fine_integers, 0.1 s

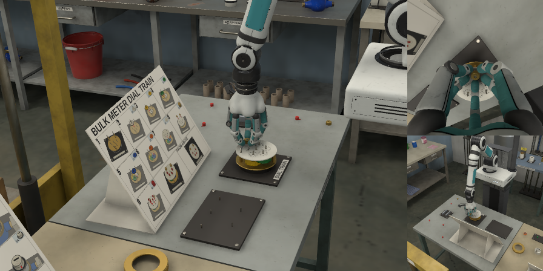R 456 46 75, 0 0 -100, -100 5 0, 25, tips 0 -20 147, 19 -7 147, 12 17 147, -12 16 146, -19 -7 146. Base. Camera -23 1389 852, 37 -80 -47, -92 -40 -4
45636,4593,7511,21611,-22727,-16,2469,0,-2018,14657,1949,-671,14686,1213,1686,14696,-1192,1616,14631,-1901,-660,14638,0,0,0

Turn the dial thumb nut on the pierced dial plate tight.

45654,4564,7510,21601,-22748,-35,2423,0,-1959,14662,1849,-571,14686,1113,1586,14696,-1244,1684,14696,-1910,-671,14635,-7,12,0
